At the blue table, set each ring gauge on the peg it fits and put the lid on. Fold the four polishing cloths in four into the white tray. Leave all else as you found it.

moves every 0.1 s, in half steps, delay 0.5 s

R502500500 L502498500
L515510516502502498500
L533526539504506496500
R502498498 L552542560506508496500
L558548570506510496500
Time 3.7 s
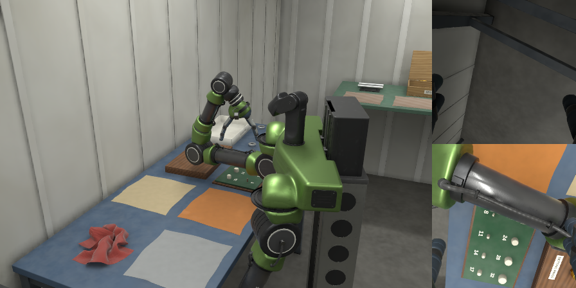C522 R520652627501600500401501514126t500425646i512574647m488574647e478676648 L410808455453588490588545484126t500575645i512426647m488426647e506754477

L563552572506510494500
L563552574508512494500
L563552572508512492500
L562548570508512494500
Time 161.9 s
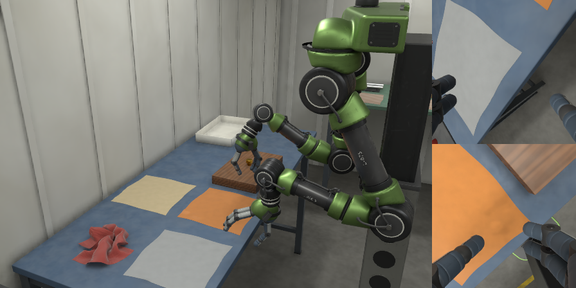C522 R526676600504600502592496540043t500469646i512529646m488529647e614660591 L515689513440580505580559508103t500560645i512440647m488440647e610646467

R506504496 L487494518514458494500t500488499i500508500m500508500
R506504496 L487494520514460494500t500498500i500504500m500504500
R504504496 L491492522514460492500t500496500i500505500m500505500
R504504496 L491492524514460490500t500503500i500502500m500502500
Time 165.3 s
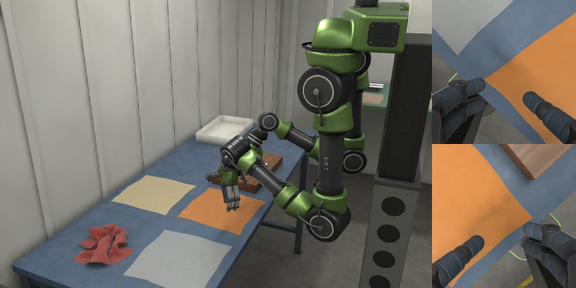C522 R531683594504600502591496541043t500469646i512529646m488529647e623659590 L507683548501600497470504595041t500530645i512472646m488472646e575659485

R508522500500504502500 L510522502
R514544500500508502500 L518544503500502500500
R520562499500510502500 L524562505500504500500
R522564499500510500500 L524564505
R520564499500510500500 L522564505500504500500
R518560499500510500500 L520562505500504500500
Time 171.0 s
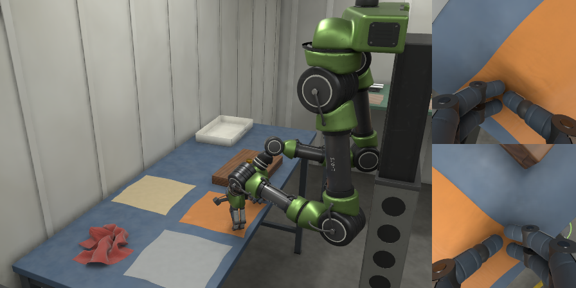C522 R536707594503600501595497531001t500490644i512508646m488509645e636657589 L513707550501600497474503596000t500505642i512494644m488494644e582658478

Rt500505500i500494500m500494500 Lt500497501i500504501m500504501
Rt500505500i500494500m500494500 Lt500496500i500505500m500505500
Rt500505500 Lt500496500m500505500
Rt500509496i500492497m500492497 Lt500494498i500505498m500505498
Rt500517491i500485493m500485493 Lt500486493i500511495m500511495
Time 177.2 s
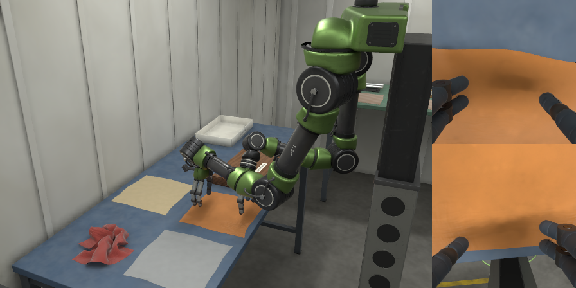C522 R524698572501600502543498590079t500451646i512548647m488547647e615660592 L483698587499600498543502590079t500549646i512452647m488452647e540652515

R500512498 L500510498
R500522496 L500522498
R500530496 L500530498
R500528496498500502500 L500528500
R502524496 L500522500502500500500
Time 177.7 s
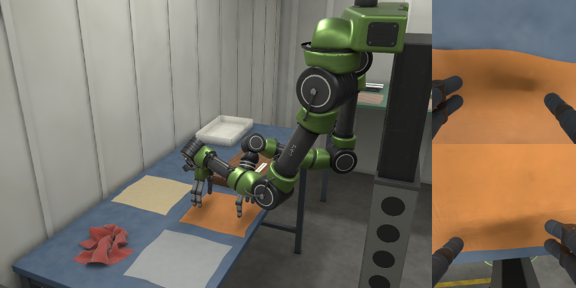C522 R523699570501600502543498590089t500446646i512552647m488552647e614660592 L483699588499600498543502590090t500554646i512447646m488447646e540652516

R502518498 L500516500
R502514498 L502514498
R502512500 L502512500
R502510500 L502508500
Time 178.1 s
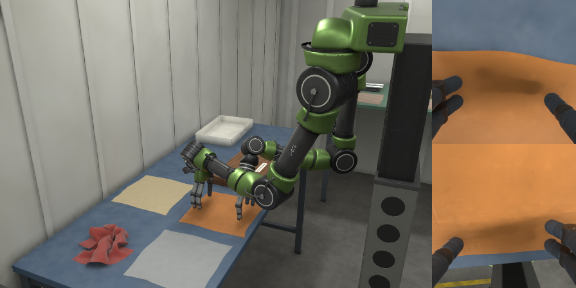C522 R522702569501600502543498590089t500446646i512553647m488552647e614660592 L483702588499600498543502590090t500554646i512447646m488447646e540652516

L502504500
L502502498
Rm500501500
hold
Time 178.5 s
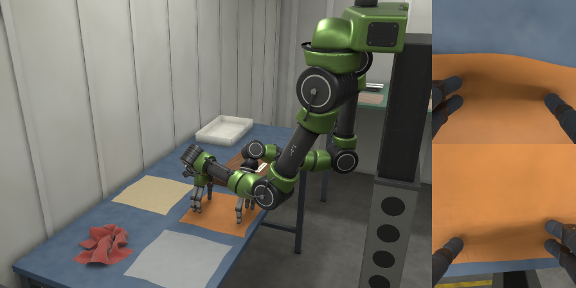C522 R522705569500600501543499590089t500446646i512553647m488552647e615660592 L483705588499600499543501590090t500554646i512447646m488447646e540652515

Lt500498500i500503500m500502500
Rt500508500i500494500m500495500 Lt500493500i500506500m500506500
Rt500516500i500489500m500488500 Lt500486500i500511501m500511501
Rt500521499i500484500m500483500 Lt500481499i500514500m500515500
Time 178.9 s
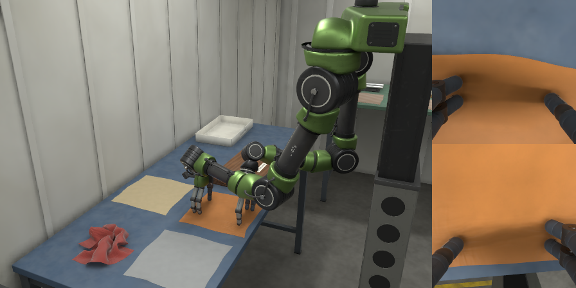C522 R522707569500600501543499590090t500446646i512553647m488552647e615660592 L483706588499600500543501590090t500554646i512447646m488447646e540652515

Rt500517498i500485499m500484499 Lt500486499i500512500
Rt500511498i500488499m500487499 Lt500491499i500510499m500510499
Rt500506499i500492499m500491499 Lt500495500i500507500m500507500
Rt500499500i500499500m500499500 Lt500500501i500502500m500502500
Rt500490502i500507501m500508501 Lt500507501i500495501m500494501
Rt500484502i500512501m500513501 Lt500512500i500490500m500490500
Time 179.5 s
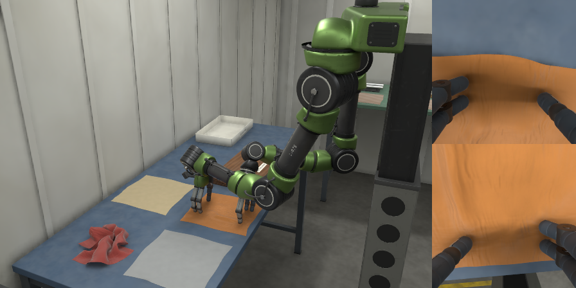C522 R522707569500600501543499590068t500459646i512544647m488544647e615660592 L483706588499600500543501590070t500543645i512456647m488456647e540652515

Ri500512501m500513501 Lt500512500i500490500m500490500
Rt500492500i500511500m500511500 Lt500510500i500492500m500492500
Rt500496500i500508500m500508500 Lt500507500i500494500m500494500
Lm500495500
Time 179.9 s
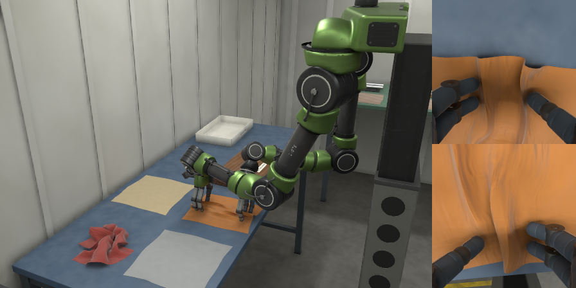C522 R522707569500600501543499590045t500470644i512533646m488532646e615660592 L483706588499600499543501590052t500534645i512465646m488465646e540652515

Rt500502500i500499500m500499500 Lt500501500i500499500m500499500
Rt500508499i500493500m500493500 Lt500490500i500507500m500507500
Rt500517498i500486499m500486499 Lt500481499i500514500m500515500
Rt500524496i500480498m500480498 Lt500474496i500519498m500520498
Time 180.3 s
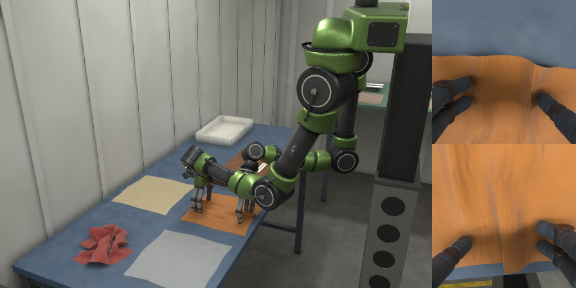C522 R522707569500600501543499590073t500455646i512544647m488545647e615660592 L483706588499600499543501590073t500546645i512456646m488456646e540652515

Ri500483498m500482498 Lt500478496i500518498m500519498
Rt500511498i500488499m500487499 Lt500487498i500514498m500513498
Rt500504500i500493500 Lt500495500
R502498498t500497502i500500501m500500501 Lt500503502i500500501m500500501
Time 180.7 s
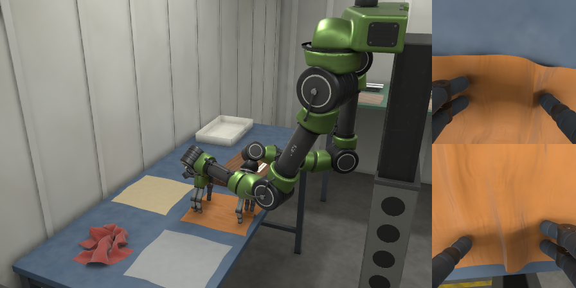C522 R522707569500600501543499590070t500458645i512545647m488545646e615660592 L483706588499600499543501590073t500545645i512456646m488456646e540652515

Rt500488503i500508502m500508502 Lt500512503i500491502m500491502
Rt500483503i500512502m500513502 Lt500517503i500486502m500486502
Rt500485502i500511501m500512501 Lt500515502i500486501m500486501
Ri500509500m500510500 Lt500512501i500489501m500489501
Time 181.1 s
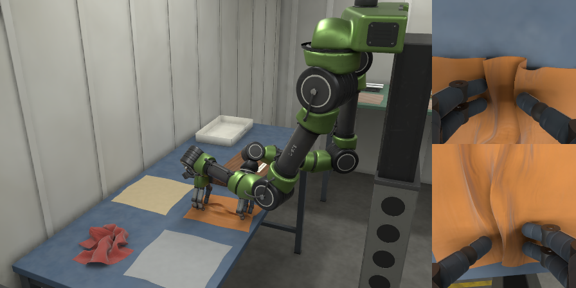C522 R522707569500600501543499590030t500479642i512526645m488526645e615660592 L483707588499600499543501590029t500521642i512475645m488476645e540652515

Rt500495500i500507500m500507500 Lt500509500
Rt500497500i500503500m500503500 Li500498500m500498500
Rt500501500i500497500m500497500 Lt500502500i500499500m500499500
Rt500508499i500494499m500494500 Lt500491500i500505500m500505500
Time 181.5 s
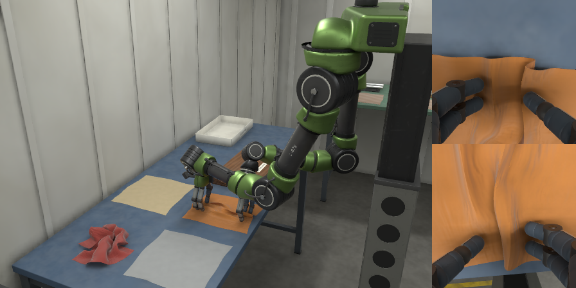C522 R522707569500600501543499590049t500467645i512533647m488533646e615660592 L483706588499600499543501590048t500533645i512468646m488468646e540652515

Rt500516497i500488498m500488499 Lt500482498i500511499m500511499
Rt500523494i500483497m500483497 Lt500476495i500517497m500517497
Rt500518496i500486498m500485498 Lt500479495i500517497m500517497
Rt500491502i500504501m500504501 Lt500489497
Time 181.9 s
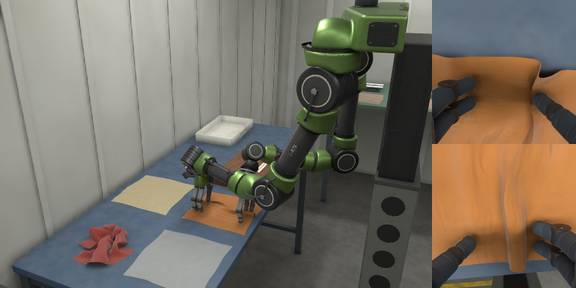C522 R522707569500600501543499590062t500461645i512540647m488540646e615660592 L483706588499600499543501590063t500542645i512462646m488462646e540652515

Ri500509502m500509502 Lt500497501i500505500m500505500
Rt500485504 Lt500503503i500500502m500500502
Rm500506501 Lt500504503
Rm500504501 Lt500503502
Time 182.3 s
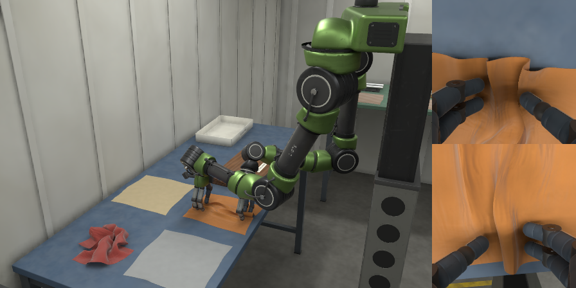C522 R522707569500600501543499590030t500479642i512526645m488526645e615660592 L483707588499600499543501590031t500522642i512473645m488474645e540652515

Rm500504500
Rt500499500m500503500 Lt500502501i500499501
Rt500502500i500498500m500499500 Lt500501501i500500501
Rt500505500i500496500m500496500 Lt500495499i500505499m500504499
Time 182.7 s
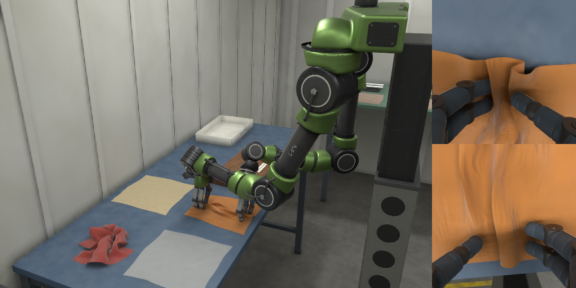C522 R522707569500600501543499590047t500467645i512532646m488531646e615660592 L483707588499600499543501590019t500517643i512480645m488480645e540652515

Lt500487495i500510497m500510497
Rt500505500i500496500m500495500 Lt500482492i500514495m500515495
Rt500505500i500496500m500495500 Lt500485494i500512496m500513496
Rt500505500i500496500 Li500509498m500509498
Rt500505500i500496500m500495500 Lt500492498i500508498m500508498
Rt500505500i500496500m500496500 Li500509497m500509497
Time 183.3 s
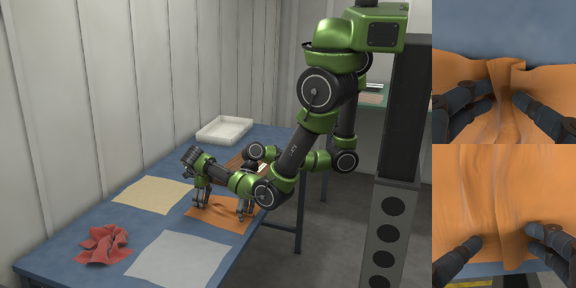C522 R522707569500600501543499590045t500469646i512530646m488533646e615660592 L483706588499600499543501590018t500517644i512482645m488481645e540652515

Rt500505500i500496500m500496500 Lt500491496i500510496m500509497
Rt500505500i500496500m500496500 Lt500490496m500510497
Rt500505500i500496500m500496500
Rt500505500i500496500m500496500 Li500511496
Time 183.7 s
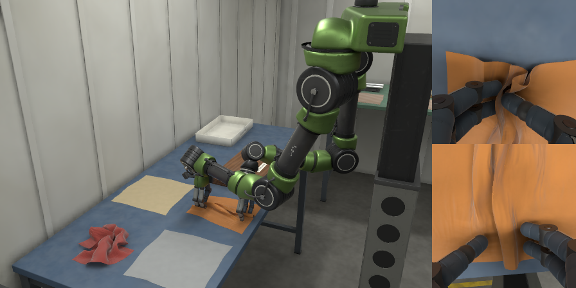C522 R522707569500600501543499590035t500474645i512526646m488528646e615660592 L483707588499600499543501590000t500506640i512490644m488490643e540652515

Rt500505500i500496500m500496500 Lt500489495m500511496
Rt500505500i500496500m500496500 Li500512496
Rt500505500i500496500m500496500
Rt500505500i500496500m500496500
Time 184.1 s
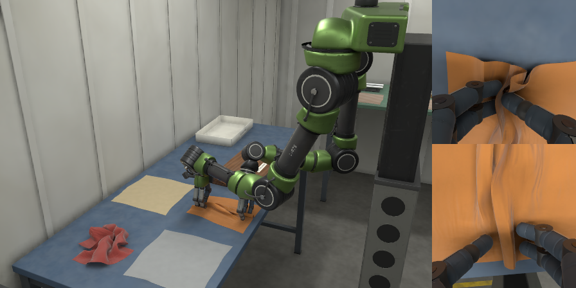C522 R522707569500600501543499590025t500480645i512521646m488523646e615660592 L483706588499600499543501590000t500506641i512490644m488490644e540652515

Rt500505500i500496500m500496500
Rt500505500i500496500m500496500 Li500512495
Rt500505500i500496500m500496500
Rt500505500i500496500m500495500
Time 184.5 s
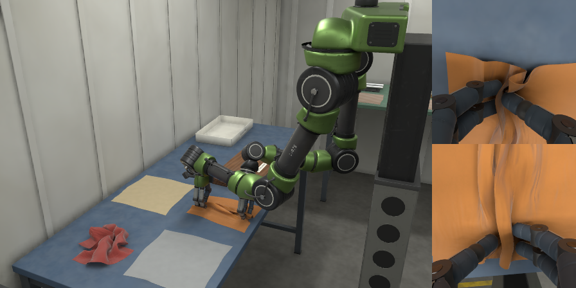C522 R522707569500600501543499590015t500486645i512517646m488519646e615660592 L483706588499600499543501590000t500506641i512490645m488491644e540652515

Rt500506500i500495500m500495500
Rt500506500i500495500m500494500
Rt500502499i500494499m500494499
R502502500i500493499m500493499
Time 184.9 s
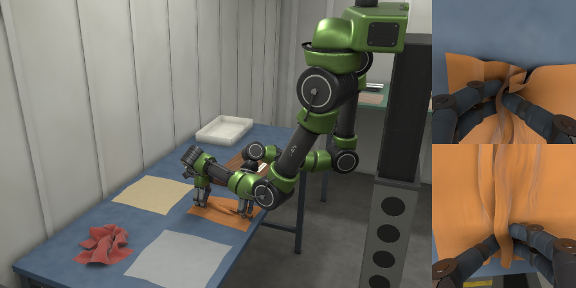C522 R522706569500600501543499590007t500490646i512513646m488516646e615660592 L483706588499600499543501590000t500506641i512490645m488491644e540652515

Ri500493499m500493499
Ri500493499m500498499
Ri500493499
Rt500505498i500496498m500496498
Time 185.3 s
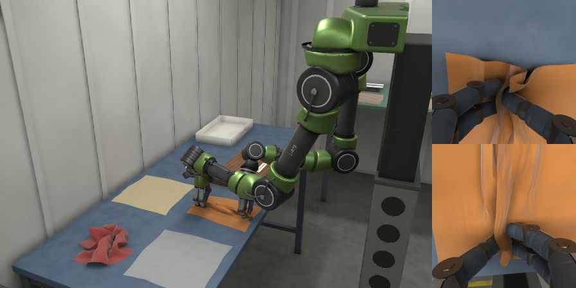C522 R522706569500600501543499590002t500493647i512510647m488513648e615660592 L483706588499600499543501590000t500506641i512490645m488491645e540652515

Rt500513494i500490495m500489496
Rt500520489i500485492m500484493
Rt500523487i500482491m500482492
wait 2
R502494500 L502494498
R502486500 L502488498
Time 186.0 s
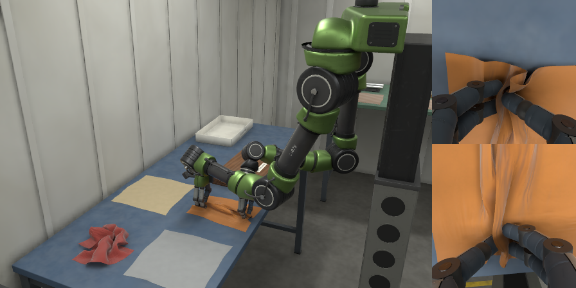C522 R522706569500600501543499590000t500491646i512507647m488510647e615660592 L483706588499600499543501590000t500506641i512490645m488491645e540652515

R500480500 L500480498
R500476498 L500476500t500488494m500511495
R498472496 L498470498
R496468492 L496468494
R492462490 L490462490
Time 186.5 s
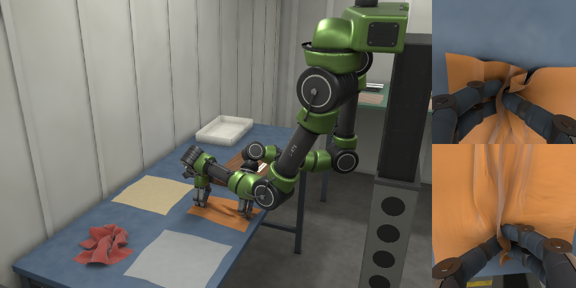C522 R522706569500600501543499590000t500494645i512505647m488507646e615660592 L483706588499600499543501590000t500506641i512490645m488491645e540652515

R490458488 L486458488
R485454484 L482454487
R483452483 L480452487
R483452483 L481452485
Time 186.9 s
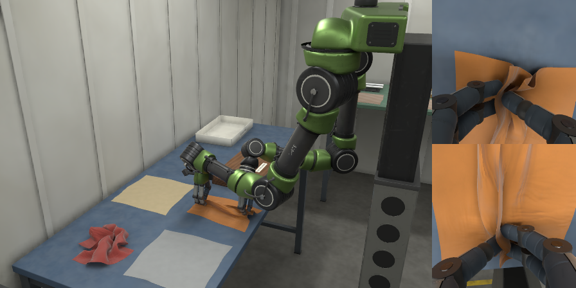C522 R522703569500600501543499590000t500494645i512505646m488507646e615660592 L483703588499600499543501590000t500506641i512490645m488491645e540652515

R483450485 L481450485
R483450485 L481450485
R483450483 L479450485
R483450483 L481450485
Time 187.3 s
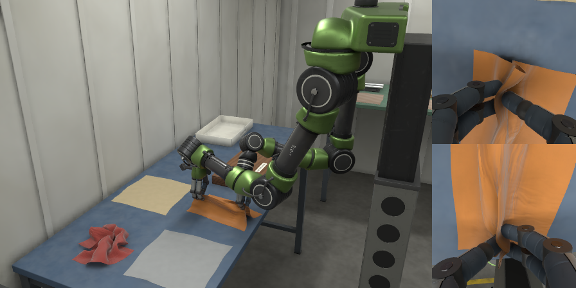C522 R520696567500600501543499590000t500494645i512505646m488507646e611660591 L480696587499600499543501590000t500506641i512490645m488491645e538652516

R483454485 L482454487
R490468490 L488466490
R496484494
R502494498 L500494498
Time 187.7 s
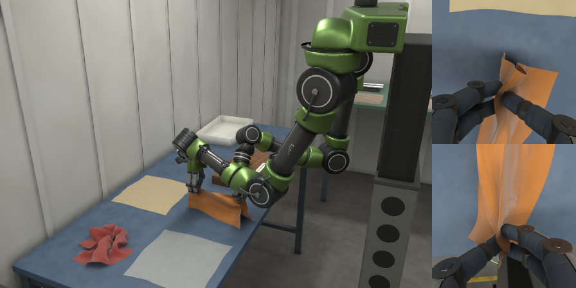C522 R517687564500600501543499590000t500494645i512505646m488507646e605659591 L476687584499600499543501590000t500506641i512490645m488491645e535650516

hold
hold
hold
hold
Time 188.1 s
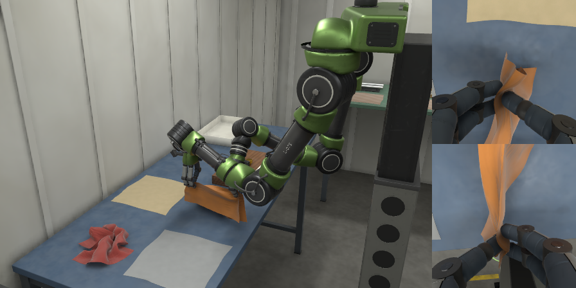C522 R514680562500600501543499590000t500494645i512505646m488507646e599659589 L473680582499600499543501590000t500506641i512490645m488491645e532649517

hold
hold
hold
hold
